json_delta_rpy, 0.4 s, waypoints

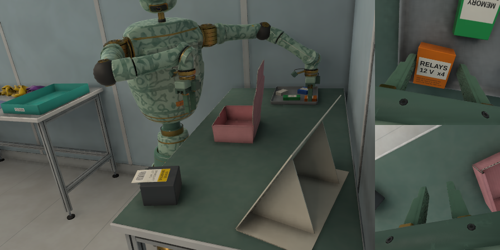R 423 -102 191, 0 -1 -100, -44 90 -1, 30. L 366 662 25, 0 0 -100, -61 80 0, 65. Base. Camera 1440 -661 595, -82 43 -38, 50 86 -12

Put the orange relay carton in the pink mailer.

{"right": {"position": {"x": 0.0, "y": -0.1, "z": -0.1}}, "left": {"position": {"x": 0.4, "y": -0.3, "z": -2.5}, "rotation": {"roll": 0.1, "pitch": 0.0, "yaw": 0.0}, "grip": 0.32}, "base": {"forward": 0.0, "left": 0.1, "turn_left": 0.0}}
